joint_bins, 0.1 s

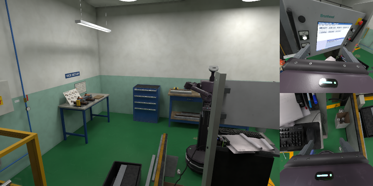R joints 105 24 -117 127 -72 -31 12, 427 -80 274, 50 -1 -86, -2 -100 0, 90. L joints 130 103 -102 95 -40 34 -101, 540 478 641, 85 -51 -11, -51 -86 0, 110. Torso joints 884. Base. Camera 2391 -457 1052, -94 -24 -25, -25 97 0

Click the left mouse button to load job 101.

128 128 127 128 129 128 128 208 128 128 128 128 128 128 128 254 128 128 128 128
